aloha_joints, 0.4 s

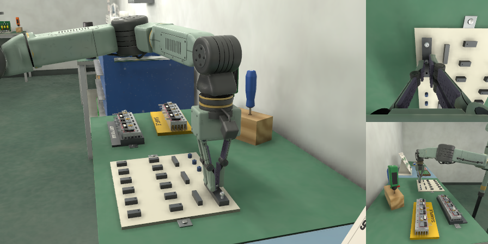R joints -12 97 93 89 83 87 12, 703 -298 798, 0 0 -100, -100 -4 0, 8. Torso joints 597. Base. Camera 499 -941 1130, 20 93 -30, 98 -22 -1
[-0.217, 1.694, 1.624, 1.549, 1.444, 1.521, 0.209, 0.07, 0.597, 0.000, 0.000, 0.000]

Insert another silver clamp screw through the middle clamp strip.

[-0.217, 1.700, 1.618, 1.549, 1.437, 1.528, 0.210, 0.05, 0.597, 0.000, 0.000, 0.000]
